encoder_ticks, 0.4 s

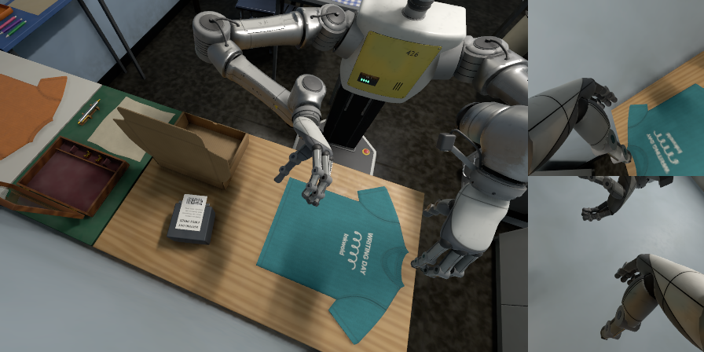R joints 80 73 -77 127 -4 -58 58, 694 -178 344, 89 -21 -41, 43 68 59, 97, tips 10 -5 133, 25 108 135, 6 109 135, -11 109 131. L joints 94 47 -58 99 70 -94 68, 707 92 331, -1 0 -100, -100 1 1, 97, tips 10 5 133, 25 -108 135, 6 -108 135, -11 -109 131. Torso joints 582. Base. Camera 902 -184 812, -41 -13 -90, -33 95 1
2954,2875,1177,3494,2000,1392,2706,97,10,-5,133,25,108,135,6,109,135,-11,109,131,3117,2585,1389,3171,2841,977,2818,97,10,5,133,25,-108,135,6,-108,135,-11,-109,131,582,0,0,2048

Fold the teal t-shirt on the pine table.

2983,2842,1164,3463,2129,1343,2735,85,10,2,134,25,104,136,6,106,135,-11,104,131,3083,2599,1381,3151,2815,1018,2783,84,10,-2,134,25,-103,136,6,-105,135,-11,-104,131,583,0,0,2048
